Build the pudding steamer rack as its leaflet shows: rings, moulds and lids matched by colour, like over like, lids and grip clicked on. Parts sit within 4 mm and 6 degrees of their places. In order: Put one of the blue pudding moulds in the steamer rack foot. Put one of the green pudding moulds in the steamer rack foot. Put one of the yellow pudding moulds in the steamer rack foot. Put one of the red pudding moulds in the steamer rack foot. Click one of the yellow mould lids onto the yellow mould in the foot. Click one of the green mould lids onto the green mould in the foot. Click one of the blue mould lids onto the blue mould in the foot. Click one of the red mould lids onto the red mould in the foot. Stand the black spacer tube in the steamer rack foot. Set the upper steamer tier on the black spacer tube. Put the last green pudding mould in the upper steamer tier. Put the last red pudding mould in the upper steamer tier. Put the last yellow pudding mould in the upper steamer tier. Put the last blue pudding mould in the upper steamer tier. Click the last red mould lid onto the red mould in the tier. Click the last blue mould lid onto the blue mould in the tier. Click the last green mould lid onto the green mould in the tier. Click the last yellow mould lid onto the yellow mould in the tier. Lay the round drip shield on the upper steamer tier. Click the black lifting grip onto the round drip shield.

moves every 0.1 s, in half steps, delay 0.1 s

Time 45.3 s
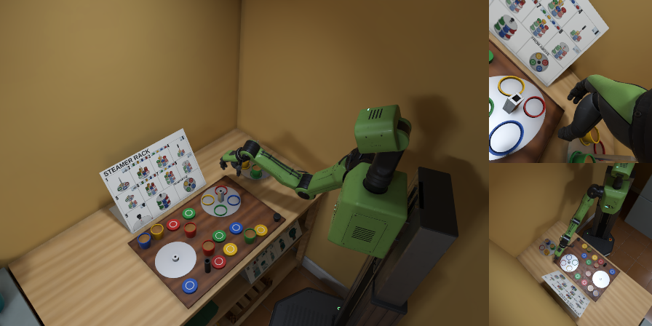C543 R493784542508599514417499556063t515507625i524585625m506586625r490540566e575764503

R491492464502484496500
R494496482500492497500
hold
hold
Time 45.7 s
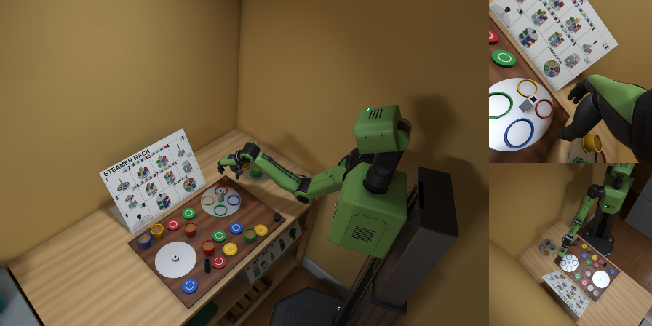C543 R492782536508598516412500547063t515507625i524585625m506586625r490540566e573766499

hold
B500500505
B500500518
R499500498 B500500536
B500500552
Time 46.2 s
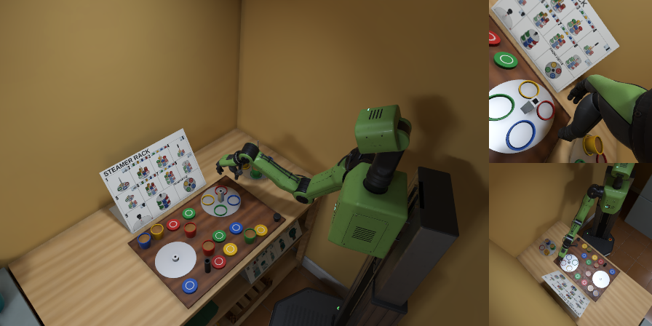C543 R490782533508598516411500546063t515507625i524585625m506586625r490540566e571766498

R498500497 B500500562
B500500566
B500500564
R500500500501500502500 B500500557
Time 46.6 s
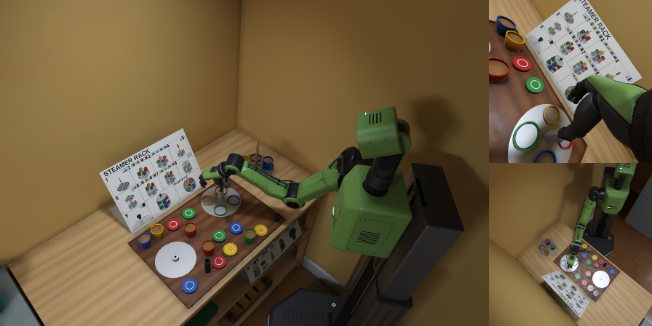C543 R472782511505598517405500530063t515507625i524585625m506586625r490540566e559766490

B500500543
R501500502500500500500 B500500526
hold
R502500503
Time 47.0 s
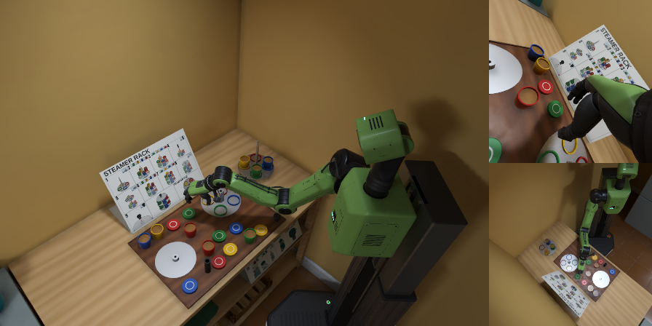C543 R461782493502598518402499517063t515507625i524585625m506586625r490540566e550766483

hold
hold
hold
R502502489502494499500
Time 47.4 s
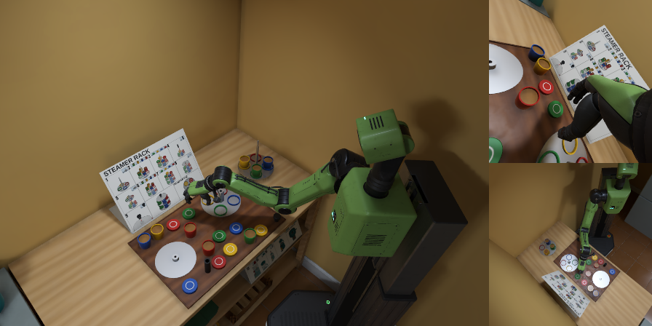C543 R461783493502598518402499517063t515507625i524585625m506586625r490540566e550766483

R504506475503488500500
R507510455504478499500
R511512440506470498500
R515514432507466500500
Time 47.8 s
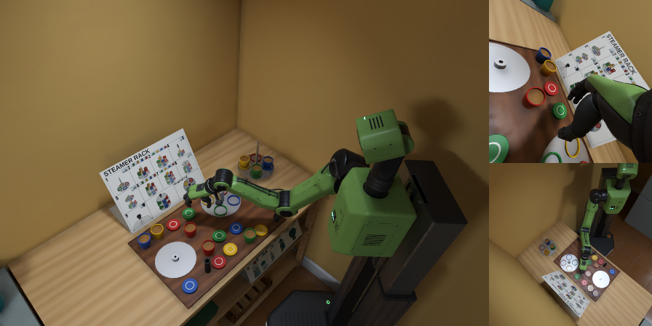C543 R462784488501598520400499509063t515507625i524585625m506586625r490540566e551768480

R517516431507464500500
R520516429507464500500
R522516428508464501500
R524516428507464503500
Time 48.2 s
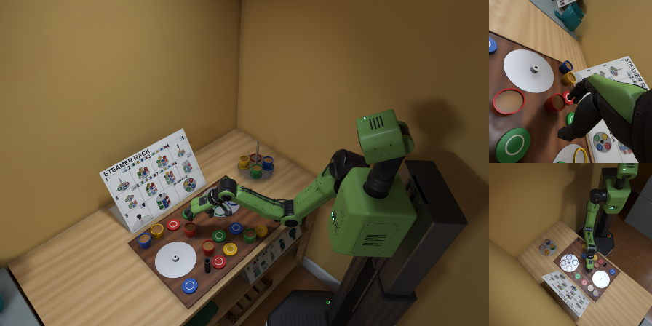C543 R465787474496597525401500483063t515507625i524585625m506586625r490540566e556772471

R526518427507464503500
R528518430507466503500
R529516434507468503500
R524514448506474501500
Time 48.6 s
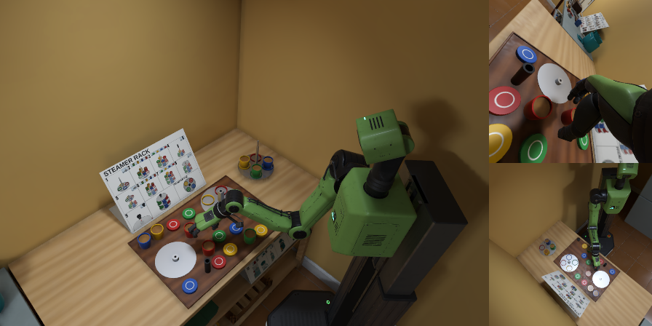C543 R471790460487595528409500458063t515507625i524585625m506586625r490540566e563775459

R519510464504482502500
R509504481
R504500492
hold
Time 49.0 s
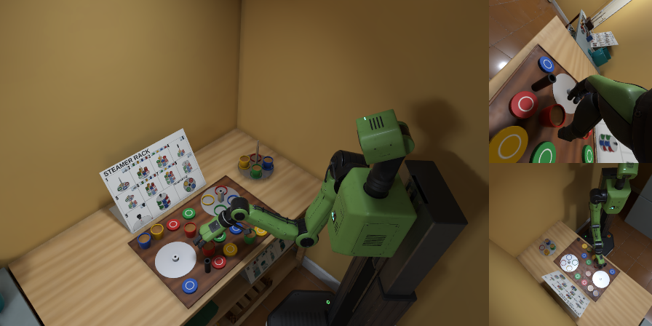C543 R474792452481594529416500446063t515507625i524585625m506586625r490540566e568776453

hold
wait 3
R498514501
R500530503
R501542502500502500500
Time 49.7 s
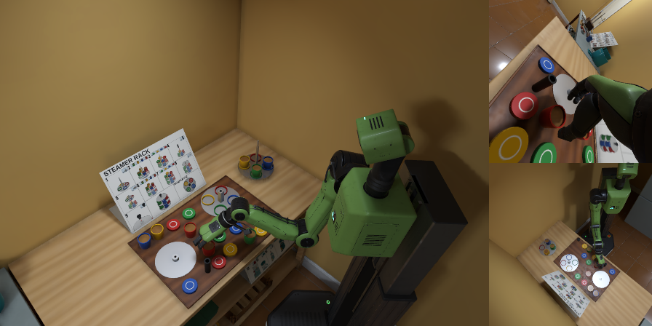C543 R474793452481594529416500446063t515507625i524585625m506586625r490540566e568776453

R501544502
R500534500
R500524500
R500512500500500500500
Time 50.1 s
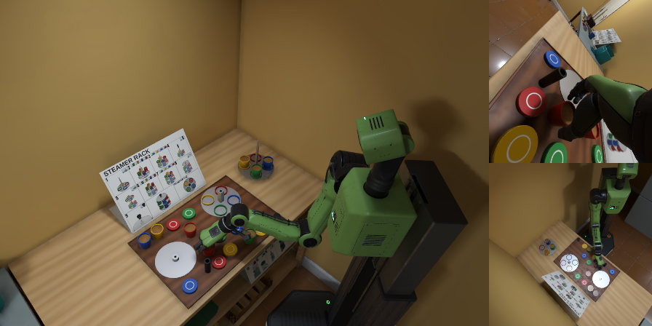C543 R475802452482594529415500447063t515507625i524585625m506586625r490540566e571777453

hold
R500500500
Rt500504500i500496500m500496500
Rt500511500i500488500m500488500
Rt500511500i500488500m500488500
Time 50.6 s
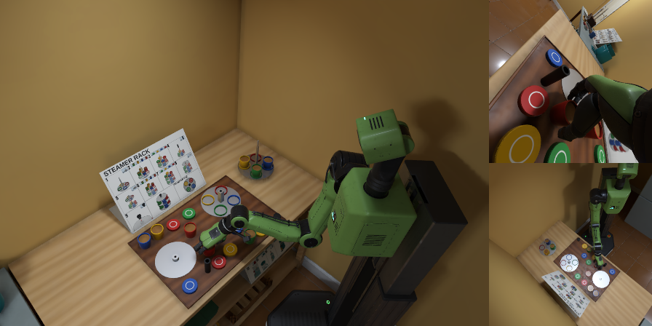C543 R475803452482594529415500447062t515508625i524585625m506585625r490540566e572777453

Rt500511500i500495500m500493500
Rt500502499m500499499
Rt501510498i499495499m500495498r500500498
Rt502518497i498490498m500491497r500500497
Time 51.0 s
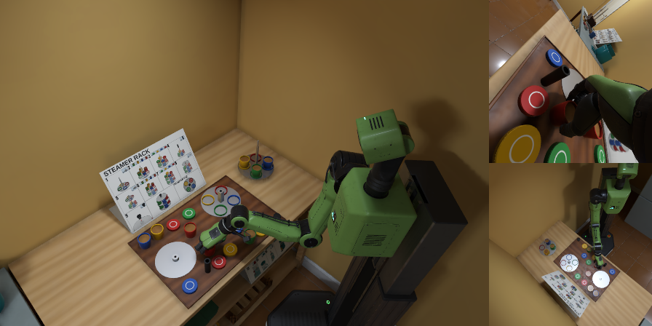C543 R475803452482594529415500447048t515514625i524577626m506577626r490540566e572777453

Rt502521496i498489498m500490497
Rt501522496i499488498m500489497r500500497
Ri499488498r500500497
hold
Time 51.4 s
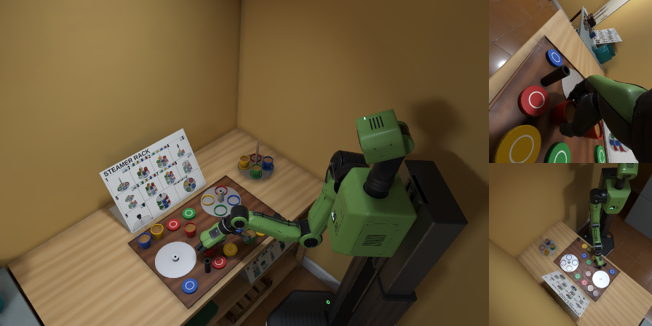C543 R475803452482594529415500447045t515516624i524576625m506576625r490541562e572777453

Rr500500497
hold
R500496500
R500480500r500501498
R500460500
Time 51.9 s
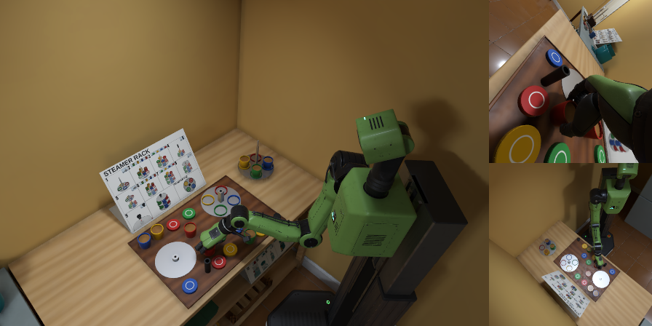C543 R475803452482594529415500447045t515516624i524576625m506576625r490541558e572777453

R500436500
R497422507t501522496r500501499
R490422534500510500500
R483438565500522500500
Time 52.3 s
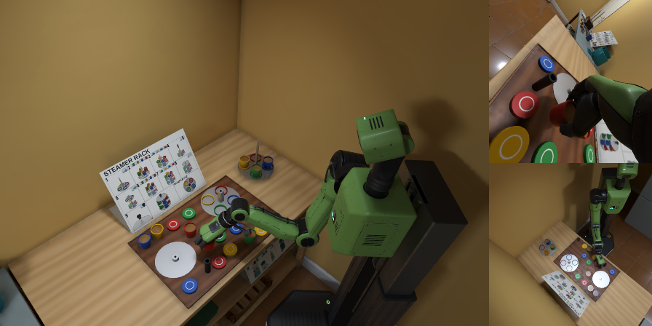C543 R474791453481594529415499447045t515515624i524575625m506576625r490542557e567776453

R480464589499532498500
R481486600499536498500
R485494605500538500500
R489494604500538500500
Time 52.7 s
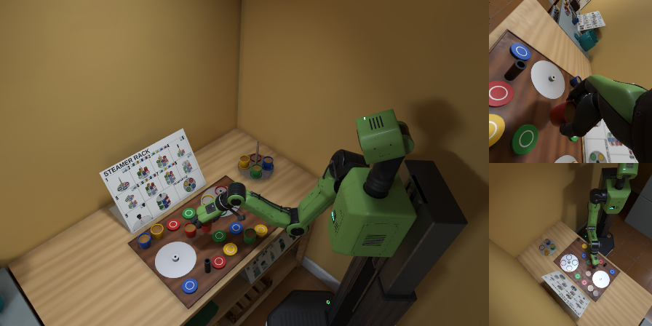C543 R471783469489594532406500466045t515515624i524575625m506576625r490542556e560774466

R494494604500538500500
R498496606500538500500
R502496605501538502500
R508494603501538502500
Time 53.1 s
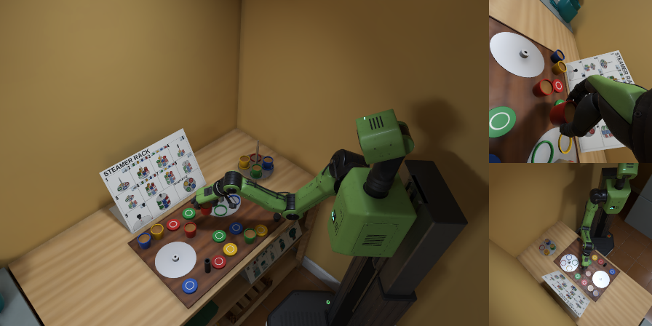C543 R469782491498594534400500493045t515515624i524575625m506576625r490542556e558770482

R513494599502538499500
R516494597502538499500
R519494595500538500500
R523494592501538502500
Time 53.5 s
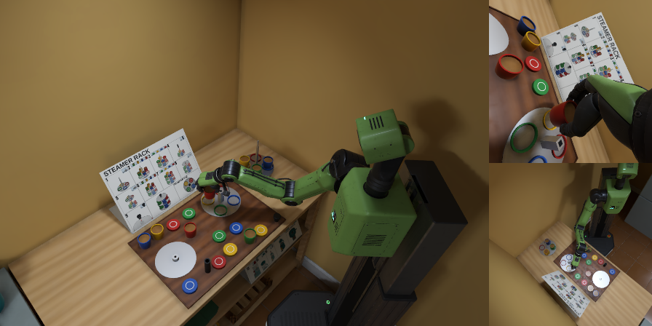C543 R471781511508594533402500521045t515515624i524575625m506576625r490542556e558765496

R525494588500538500500
R528496586502538499500
R528496583502538499500
R530496579500538500500
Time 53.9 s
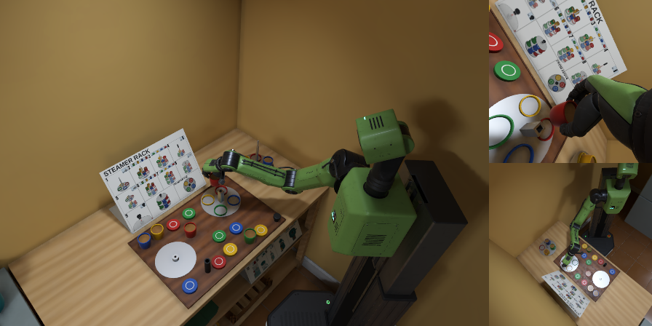C543 R476780530516594530412500547045t515515624i524575625m506576625r490542556e559760507

R532494575501538502500
R536494573503536500500
R538496569502538499500
R537496567500538500500
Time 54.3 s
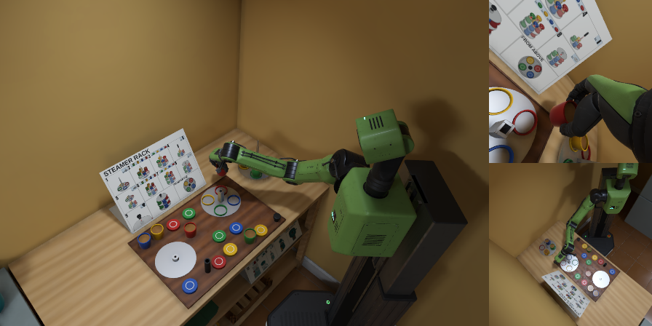C543 R483780546523594524428500570045t515515624i524575625m506576625r490542556e560754514

R537496565500538500500
R539496561500538500500
R540494558500538500500
R541494557502538499500
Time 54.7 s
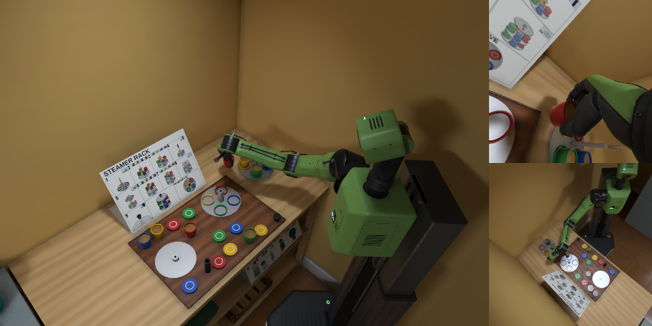C543 R490780559529594517451500587045t515515624i524575625m506576625r490542556e560749519

R542496554502538499500
R542496554500538500500
R542496551500538500500
R544496550502538499500
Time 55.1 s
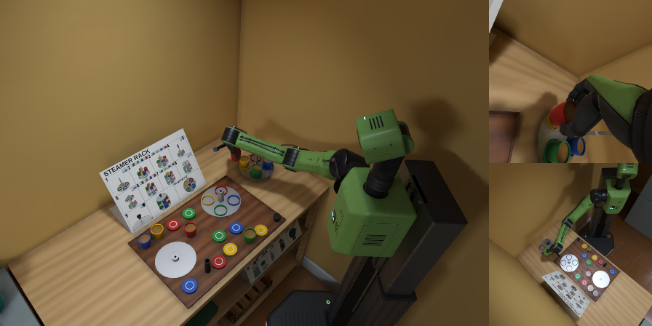C543 R499779571533594508477500597045t515515624i524575625m506576625r490542556e559744523

R545496549502536499500
R548496549502538499500
R551496550500538500500
R554498550500538500500
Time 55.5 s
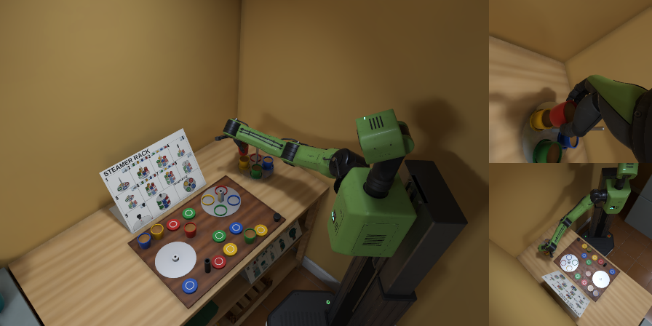C543 R508778581534594498504500600045t515515624i524575625m506576625r490542556e558739526

R559508551502536499500
R562524551502532499500
R551556540
R533580525500502500500
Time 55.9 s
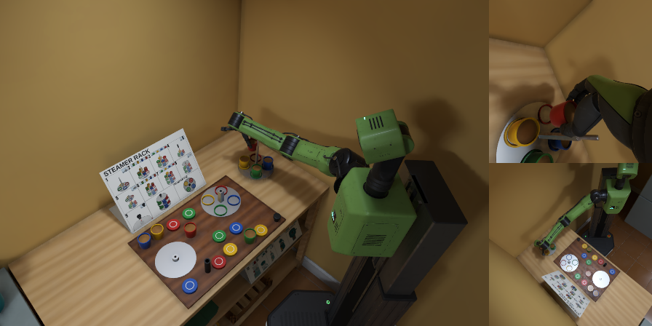C543 R520781592533594489530500595045t515515624i524575625m506576625r490542556e557734529

R514576509500490500500
R504554502503488500500
R499526498503492500500
R499508498
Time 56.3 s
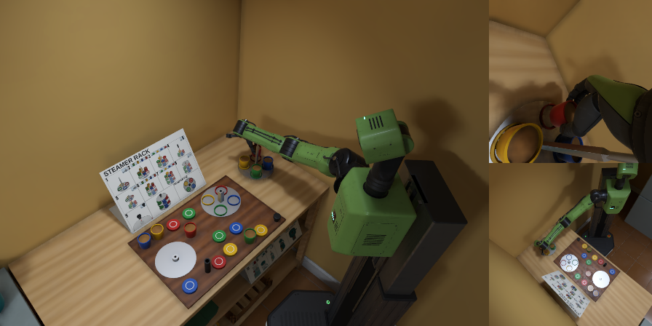C543 R524795595533594490528500596045t515515624i524575625m506576625r490542556e557737528

hold
R499500498
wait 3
R501500502500504503500
R502504503498508504500
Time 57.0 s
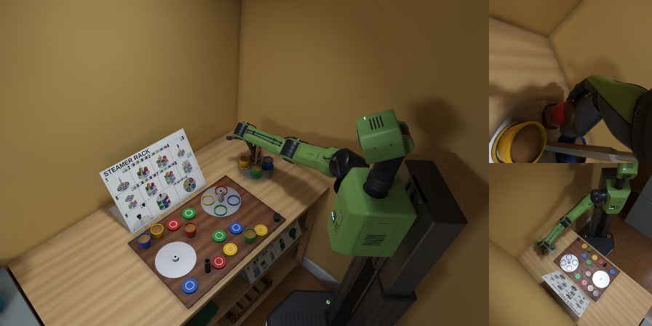C543 R524797595533594491526500596045t515515624i524575625m506576625r490542556e558737527

R503510500498508504500
R502516499500502503500
R500520500501496502500
R501520502501494502500t501517498i499491499m500492499r500501500
